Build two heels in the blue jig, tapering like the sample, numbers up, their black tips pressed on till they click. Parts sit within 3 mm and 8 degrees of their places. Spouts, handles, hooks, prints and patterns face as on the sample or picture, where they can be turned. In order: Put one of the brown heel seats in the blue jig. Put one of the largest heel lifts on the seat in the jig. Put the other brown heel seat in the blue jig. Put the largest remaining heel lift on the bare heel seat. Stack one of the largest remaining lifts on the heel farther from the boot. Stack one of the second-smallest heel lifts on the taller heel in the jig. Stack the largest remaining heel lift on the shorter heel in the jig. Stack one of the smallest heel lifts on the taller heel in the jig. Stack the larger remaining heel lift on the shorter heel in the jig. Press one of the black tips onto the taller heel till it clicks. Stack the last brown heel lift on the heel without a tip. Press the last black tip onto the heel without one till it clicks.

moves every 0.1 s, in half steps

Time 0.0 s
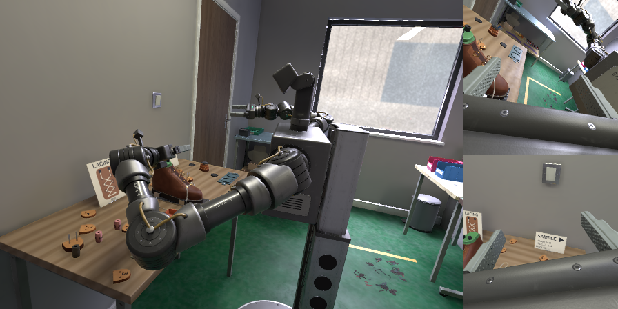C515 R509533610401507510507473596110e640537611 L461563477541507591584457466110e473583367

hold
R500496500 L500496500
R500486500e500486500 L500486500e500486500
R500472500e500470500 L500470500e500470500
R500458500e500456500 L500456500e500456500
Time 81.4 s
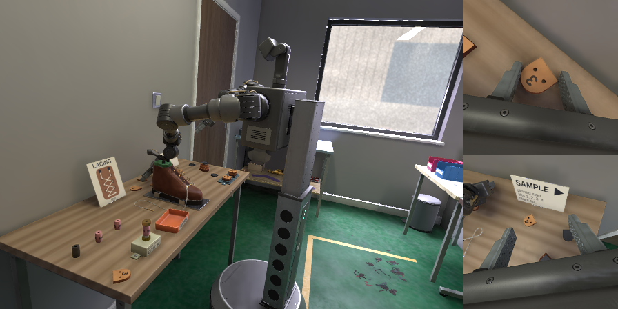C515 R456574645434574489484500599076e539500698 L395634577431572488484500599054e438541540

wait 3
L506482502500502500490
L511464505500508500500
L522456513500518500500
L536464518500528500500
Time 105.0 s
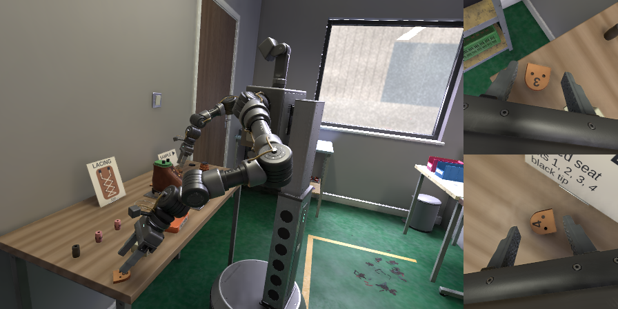C515 R437625624469594486458500591062e506529660 L441624398441576471456500590064e543551422

R492524497
R491536496
R491540496
R495534497
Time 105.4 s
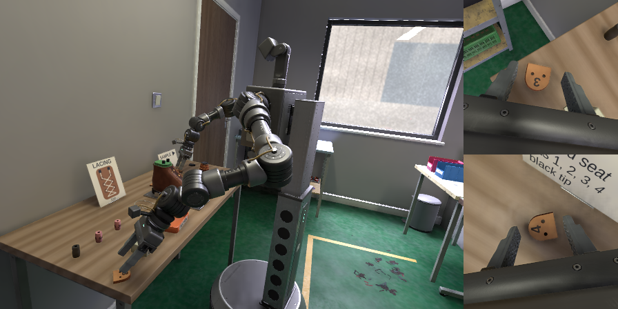C515 R435630624469594486458500591062e505534657 L441624398441576471456500590064e543551422

R497524498
R500514500
hold
hold
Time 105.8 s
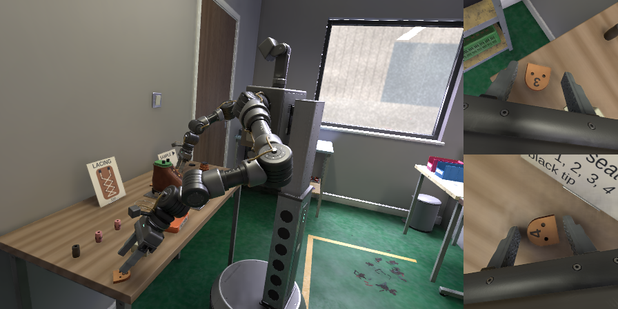C515 R435635623469594486458500591062e505536655 L441624398441576471456500590064e543551422

hold
R500500500500500500478
hold
hold
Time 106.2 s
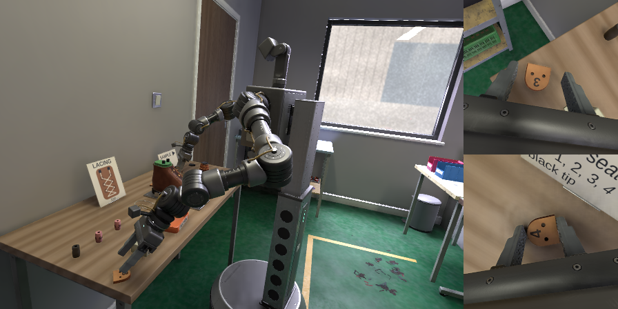C515 R435635623469594486458500591045e505537655 L441624398441576471456500590064e543551422

R502502501
hold
hold
R504482501500504500490
R509464501500508500490
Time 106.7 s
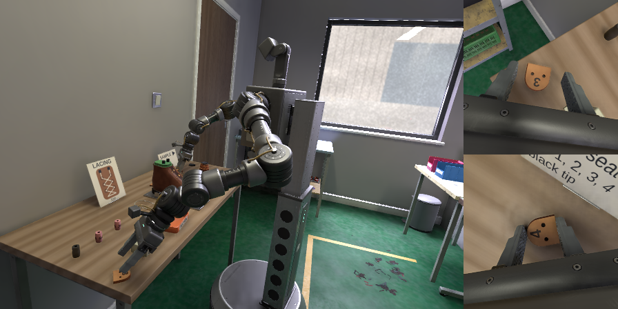C515 R435633623469594486459500591043e505536656 L441624398441576471456500590064e543551422

R518450503500520500490
R530454502500530500500
R539460503500538500500
R542468502498540499500
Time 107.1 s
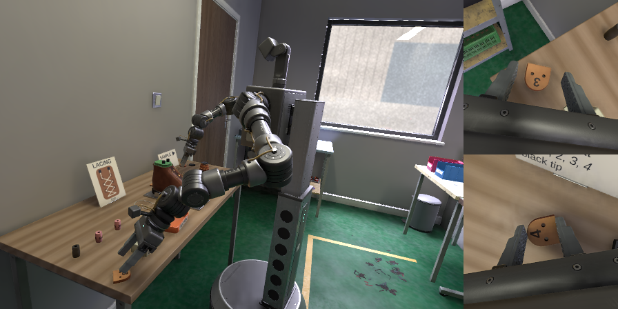C515 R440625624466594492476500597043e507530662 L441624398441576471456500590064e543551422

R542474502498540499500e506480516
R543474501500542500500
R544474504501542498500
R545476502501542498500
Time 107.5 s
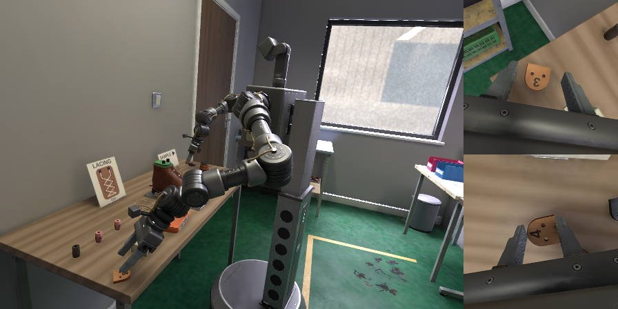C515 R450619624466594502507500600043e508526665 L441624398441576471456500590064e543551422

R544476504500542500500
R545478502500542500500
R545480502500542500500
R545482502501542498500
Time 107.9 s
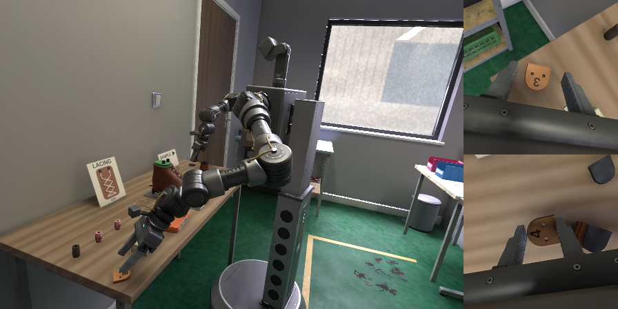C515 R459615625467594512535500594043e508525665 L441624398441576471456500590064e543551422

R545486502501542498500e486474481
R545490502500542500500e482454470
R547494503500542500500e480446462
R546496500500544500500e485456463
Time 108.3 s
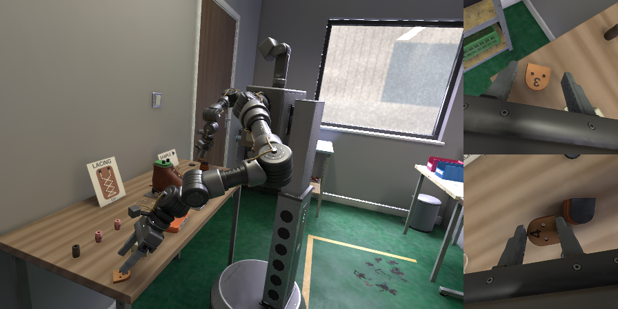C515 R466613625471594520557500582043e505518660 L441624398441576471456500590064e543551422

R548498501499544497500e485468463
R548500501499544497500e486470461
R547502503500542500500e488482468
R548502501500542500500e490484469
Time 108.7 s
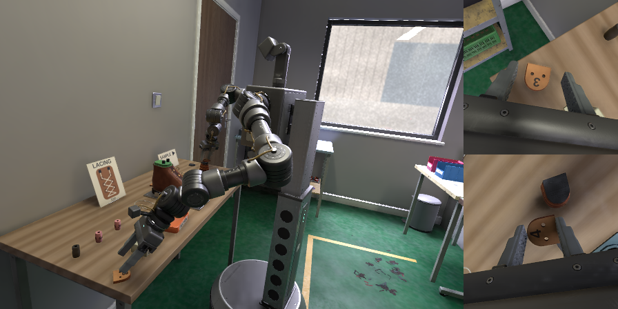C515 R477613625479594528580500560043e502512653 L441624398441576471456500590064e543551422

R548502501500542500500e492482473
R548504501500542500500e492490473
R547504499498542499500
R547504499498542499500e495498482
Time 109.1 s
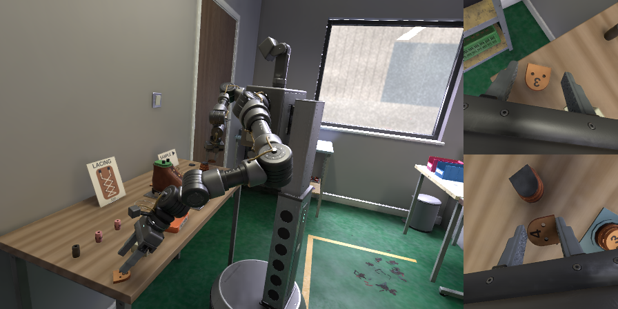C515 R485614625486594532593501538043e501510649 L441624398441576471456500590064e543551422

R548506501501542498500e494490477
R549506500501542498500e495494479
R549504500500542500500
R549506500500544500500
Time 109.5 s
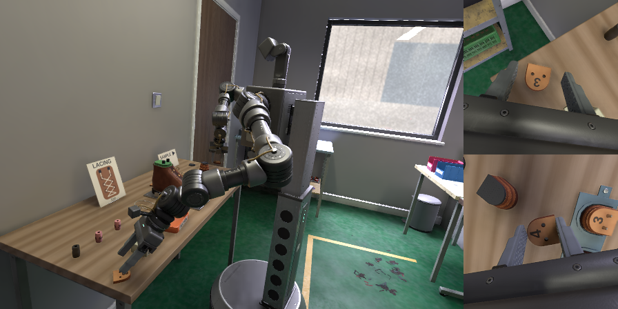C515 R495615625498594534600500506043e500509646 L441624398441576471456500590064e543551422

R548508501500542500500
R547508499500542500500
R546508498500540500500e499504504
R543506498500538500500e499490494
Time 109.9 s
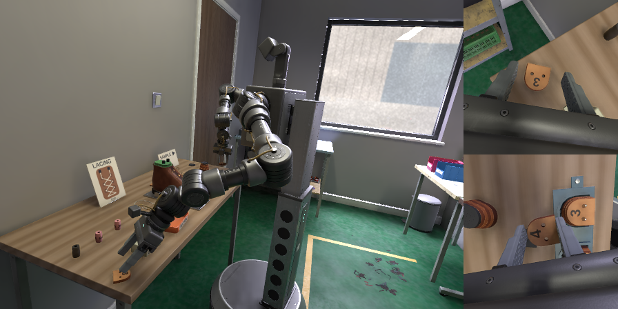C515 R504616625506594534598500481043e501512647 L441624398441576471456500590064e543551422

R533504498500530500500e499490497
R524504497498520499500e501498506
R513502499498510499500
hold
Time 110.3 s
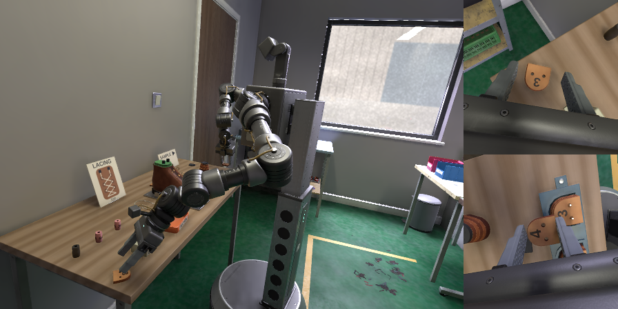C515 R509617625511594532594500466043e501511647 L441624398441576471456500590064e543551422

hold
hold
R517500500 L492516497
R533500501 L486530493
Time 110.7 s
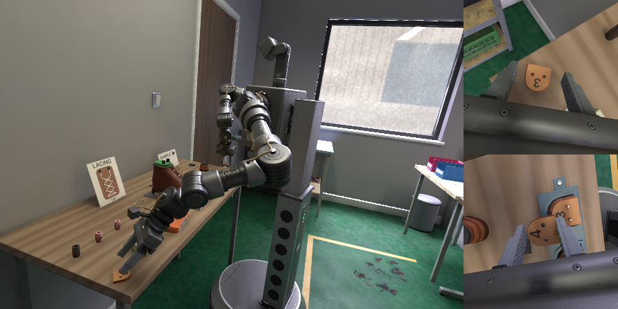C515 R511617625511594532594500466043e501512647 L441626398441576471456500590064e542552422

R549502503 L481538492
R552502502 L486536493
R545508502501502498500 L491530496e488522506
R530512502 L498522499500502500478e495520507
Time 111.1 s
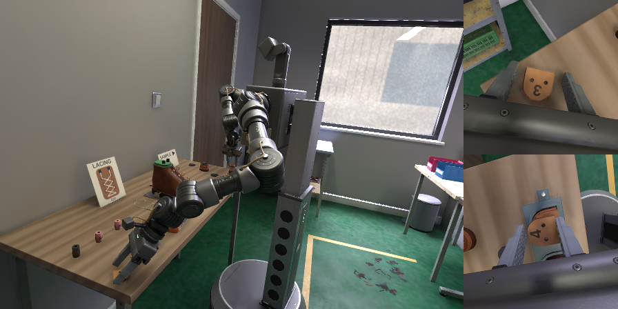C515 R520618625512594532594500466043e501514648 L438633397441576471456500590064e538556423

R514516500 L502512501
R504516501500500500508 L500504500500500500500
R500516500
R500514500
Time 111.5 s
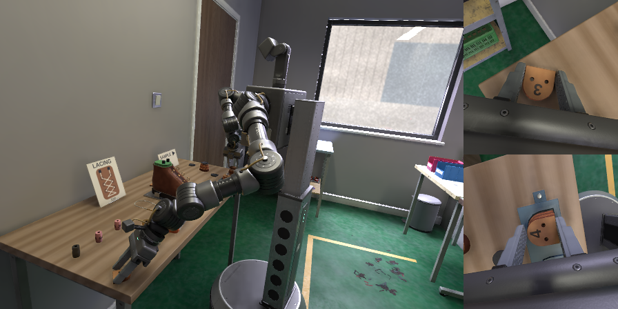C515 R521621625512594532594500465043e500517647 L438634397441576471456500590044e538558423

R500516500
R500516500
hold
R500504500
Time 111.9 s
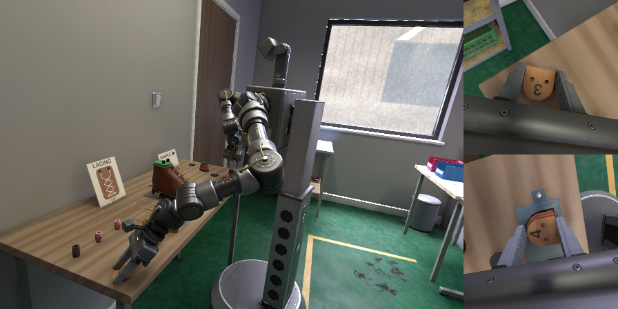C515 R521624625512594533594500465043e500520647 L438634397441576471456500590044e538558423

hold
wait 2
R500500500500500500514 L501480503500500500490
R500496500 L499458504500502500490
R498480503500498500500 L492428519500508500490
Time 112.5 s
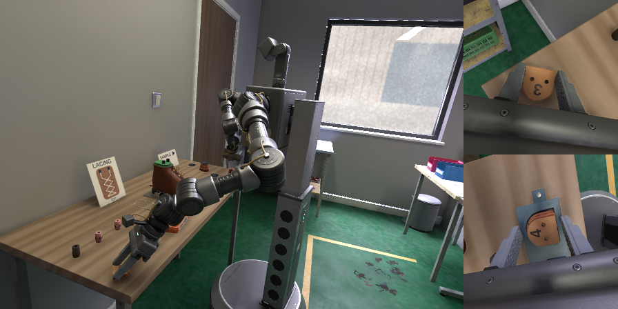C515 R521623625512594533594500466057e500520647 L438629397441576472457500590044e538555422

R492464512500494500500 L487412537500516500500e508448481
R474458531503484499500 L478406560500526500500e503446482
R457460551506472499500 L471416577500534500500
R442468567508464498500 L464436590500538500500
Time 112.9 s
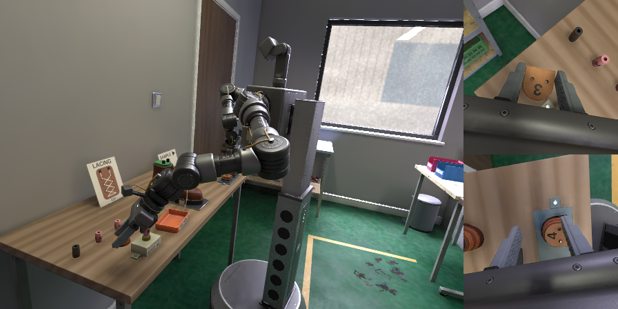C515 R515615632508593536598500478057e501512650 L433612409437576483474500597044e539545419

R434474574508460498519e515456527 L463456596500540500500
R432478577510460500500 L463466599502542501500
R435478576510460500500 L467470596502542501500e470488494
R440480575509460501500 L470470596500542500500
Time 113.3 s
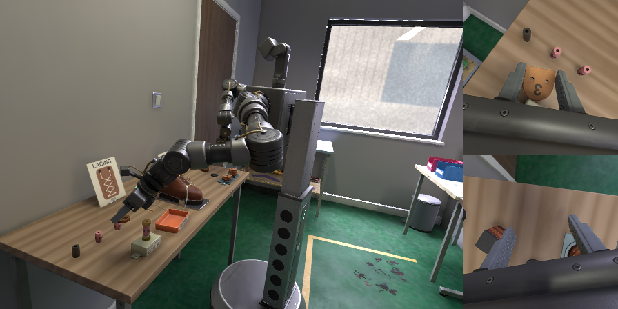C515 R502611647498590543600500505076e505504656 L426605428434575501502500600044e533540417

R443480575509458501500 L470470596500542500500
R449480574509458501500 L471470594500542500500
R453482572510458502500 L474470594500542500500e452482496
R457482570509458504500 L478472594500542500500e450488499
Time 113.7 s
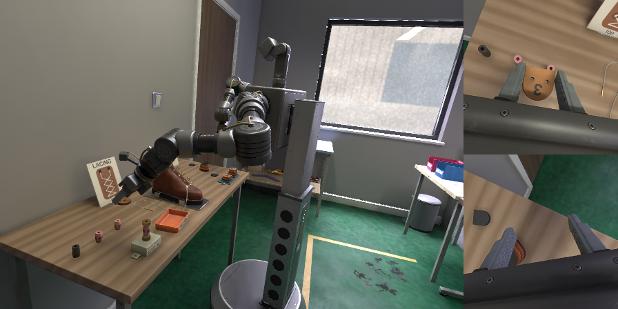C515 R492607661484588546594499533076e510500665 L421599447437576519530501595044e524536416

R463484564508458506500e543500568 L480472596500542500500
R471482560508458506500e550504576 L481470594503542499500
R480486554508458506500e558514582 L485470592501542498500
R484486547508458506500e567522586 L488470591500542500500
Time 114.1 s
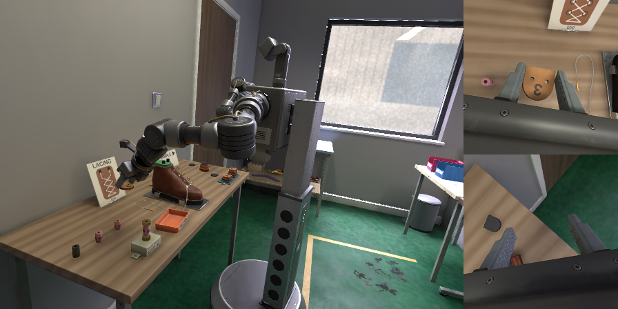C515 R486604672469584544581500558076e519500679 L417594465446576536556500583044e513533416

R491488540508458506500e578534591 L489472590500542500500
R496486534507458507500e588536590 L492472589500542500500
R503488527505458506500e598540587 L496472587500542500500
R508490520504458508500 L498472587500542500500
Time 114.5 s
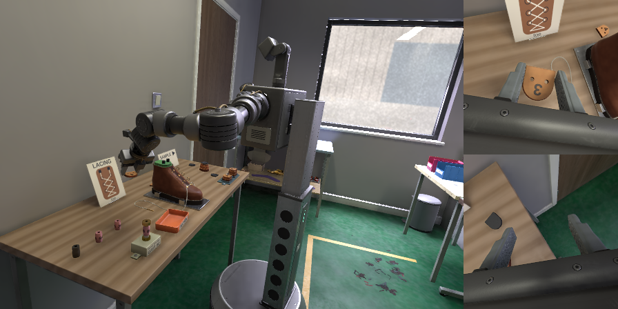C515 R485602678454581536562500579076e535507696 L416588482458576550577500564044e501529418

R515492513504458508500 L502474584500542500500
R521490505506458509500 L505474584502542501500
R525492495504458508500 L509474582502542501500
R528492488503458509500 L513474580501542498500
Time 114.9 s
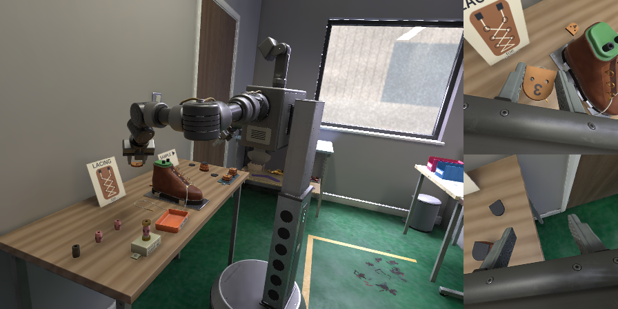C515 R489600679441577524538499593076e557513709 L417583499474575560592501539044e488524422

R529490486502460508500 L516474579501540498500
R526494487503468507500 L518474579500540500500
R518494488501478506500 L521474578500542500500
R508498491 L524478575500542500500
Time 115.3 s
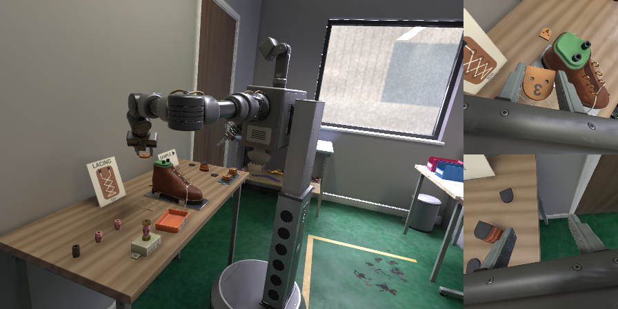C515 R494599677435574514520499598076e575519714 L421578514492576565599500513044e476520428

R502498494499496502500 L526478574500542500500
R499500497 L530482572500542500500
L534486570500542500500
L540492569500542500500
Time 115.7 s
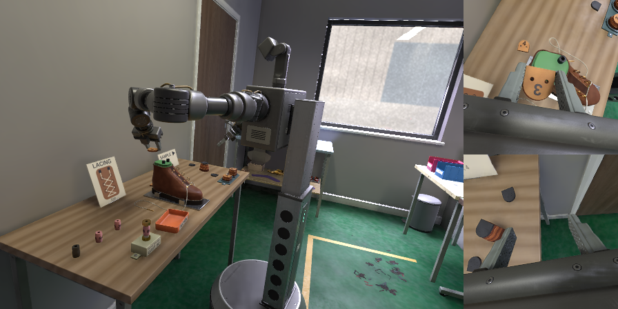C515 R494599677434574513519500598076e577519715 L427575528510576565599500484044e464517436

L543496568500542500500e445478552
L544500567501542498500e446476557
L545500565501542498500
L549504563500542500500
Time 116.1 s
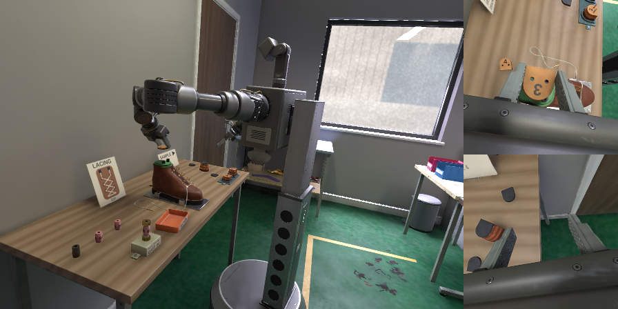C515 R494599677434574513519500598076e577520715 L435575541528575559590500457044e453513447

L553504564500542500500
L557512562500542500500
L558520560500540500500
L561530557500542500500
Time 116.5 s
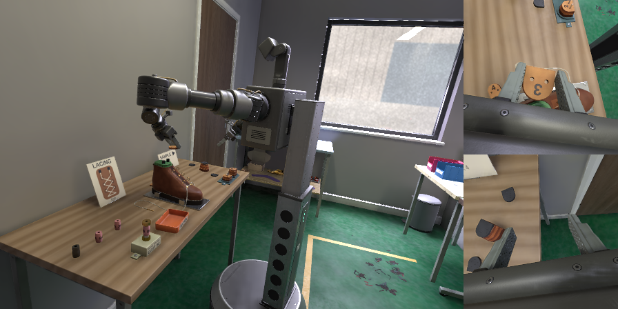C515 R494599677434574513519500598076e577519715 L447578554544576549575500433044e444511461

L563536556500542500500e455500586
L563540556500542500500e456502591
L566542556500540500500e462504597
L567542554500540500500
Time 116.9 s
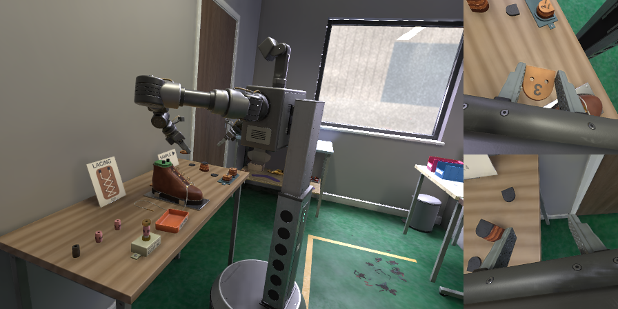C515 R494599677434574513519500598076e577519714 L459586564556576534553500415044e435512479

L570542553500540500500
L571542552501542498500
L571544552500542500500
L572542550500540500500
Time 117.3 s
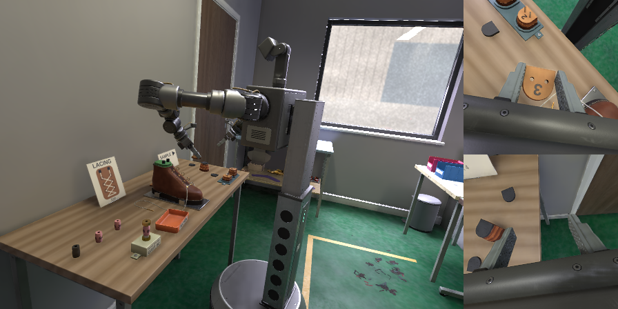C515 R494599677434574513519500598076e577519714 L471594574563575519530500405044e430515501

L574542551502540501500
L575542550502540501500
L577542551500542500500
L578544549500542500500
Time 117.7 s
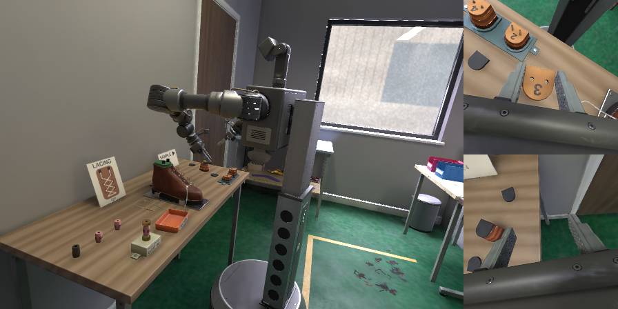C515 R494599677434574513519500598076e577519715 L488603585566575499498500400044e431520526

L575544550500540500500
L575548547500540500500
L570550543502538501500
L555544533502528501500
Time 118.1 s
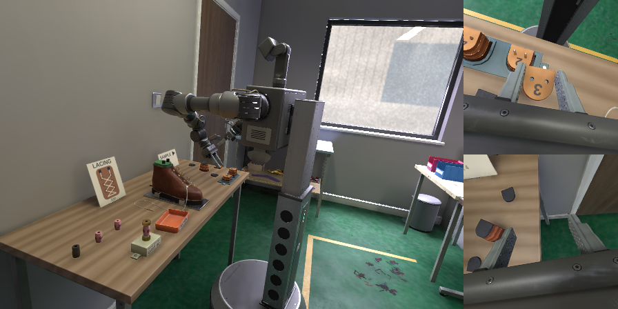C515 R494599677434574513519500598076e577519715 L501612593564575483474500403044e441526552

L536534522502518501500
L515518510
hold
L498500499500500500500
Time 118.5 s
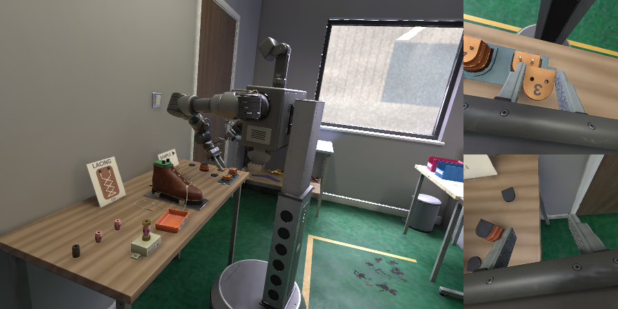C515 R494599677434574513519500598076e577519715 L505616596562576478467500406044e445528560

hold
hold
L518500505
L535500510
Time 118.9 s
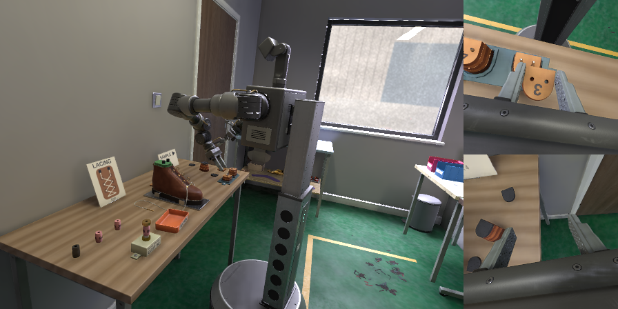C515 R494599677434574513519500598076e577519715 L506616596562576478467500406044e446528560

L550504513500502500500
L549508514
L536512511
L518516505
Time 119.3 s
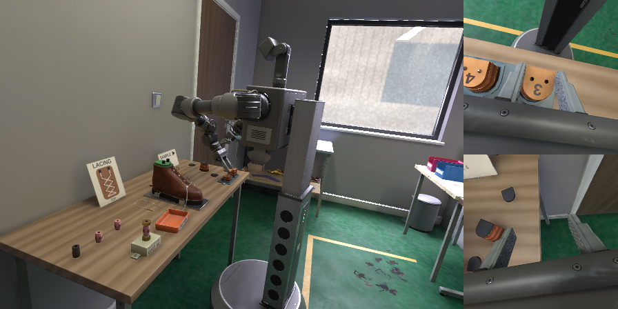C515 R494599677434574513519500598076e577519715 L515618599561575477465500406044e449531565

L503518499
L498516499500500500508
L498516499
L500518500
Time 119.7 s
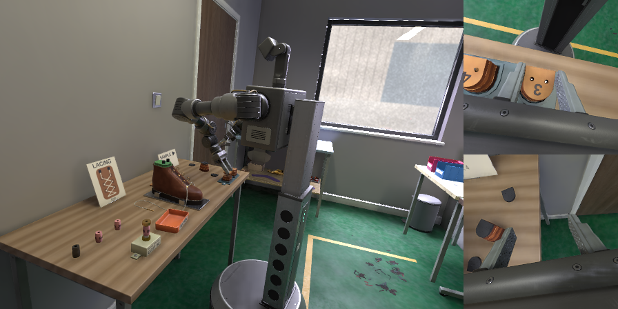C515 R494599677434574513519500598076e577519715 L515621599562575477466500406044e450534566

L503522499
L500522500
hold
L498506499
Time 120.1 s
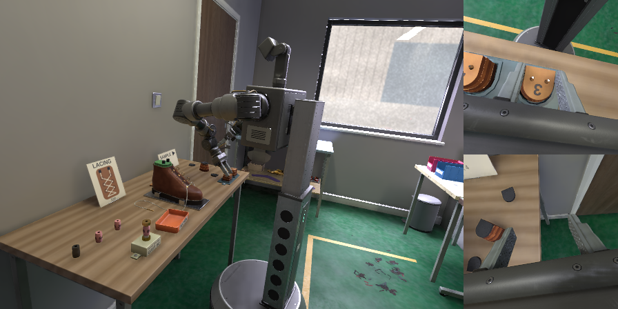C515 R494599677434574513519500598076e577519715 L516625599562575477466500406044e451536566

hold
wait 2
R500502490500494500485 L500500500500500500515
R498504479500486500500 L500496500
R496508463499476497500 L497482498500498500500
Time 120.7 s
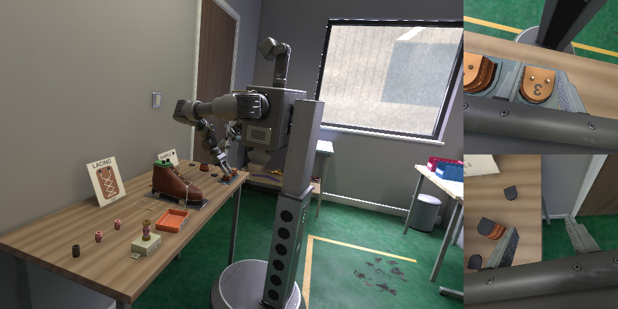C515 R494599675434574510515500599061e578520715 L516625599561576477466500406054e451536566

R495512451499468497500 L492466497502492501500
R496514443499462497500e494512498 L477462494502482504500
R496514439500460500500e493510500 L465468490503474507500
R496516439501460498500e484510499 L455480488502466508500
